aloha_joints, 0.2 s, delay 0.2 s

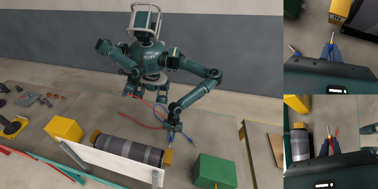R joints 130 -4 -113 76 -60 106 -32, 434 -23 286, 6 -50 -87, -99 -13 1, 14. L joints 104 56 -116 101 -106 58 -125, 553 298 85, 43 2 -90, 5 -100 0, 14. Torso joints 392. Base. Camera 989 319 918, -65 -27 -71, -31 95 -7
[1.807, 0.969, -2.024, 1.755, -1.856, 1.007, -2.190, 0.13, 2.261, -0.074, -1.979, 1.320, -1.039, 1.844, -0.550, 0.12, 0.392, 0.000, 0.000, 0.000]

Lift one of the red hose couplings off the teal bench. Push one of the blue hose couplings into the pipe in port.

[1.806, 0.968, -2.024, 1.758, -1.858, 1.006, -2.197, 0.00, 2.261, -0.074, -1.979, 1.320, -1.039, 1.844, -0.549, 0.00, 0.392, 0.000, 0.000, 0.000]
